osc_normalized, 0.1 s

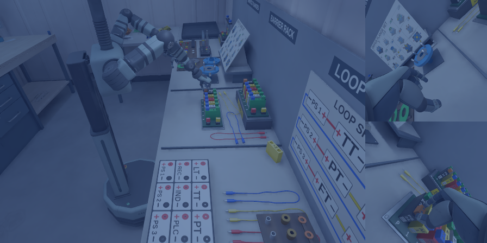R 584 -31 101, -1 -2 -100, 96 -29 0, 7, tips 13 25 104, 13 51 105, 5 38 53, -9 36 47. L 492 320 147, 1 0 -100, -100 -1 -1, 33, tips 12 -8 104, 13 -70 105, 5 -36 63, -8 -34 55. Base. Camera 124 -1223 796, 19 78 -59, 96 -28 -7

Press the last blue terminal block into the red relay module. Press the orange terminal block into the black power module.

[-0.007, -0.004, -0.022, 0.003, 0.005, -0.001, 1.00, 0.000, 0.000, 0.000, 0.000, 0.000, 0.000, 0.000, 0.000, -0.008, 0.000, 0.000, 0.000, 0.000, 0.000, 0.000, 0.000, 0.000, 0.000, 0.19, 0.000, 0.000, 0.000, 0.000, 0.000, 0.000, 0.000, 0.000, 0.000, 0.000, 0.000, 0.000, 0.000, 0.000, 0.000]
